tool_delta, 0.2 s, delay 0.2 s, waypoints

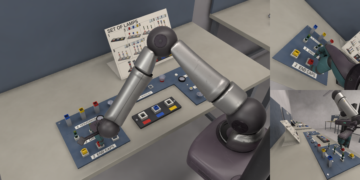R -189 915 620, 0 100 0, -53 0 85, 19, tips 15 23 125, 15 70 125, 7 44 74, -10 41 66, -22 39 59. Camera 962, -2 70 71, 100 3 0

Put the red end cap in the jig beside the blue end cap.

R500501518500500500499t500503500i500497500m500499499r500500500l501500500
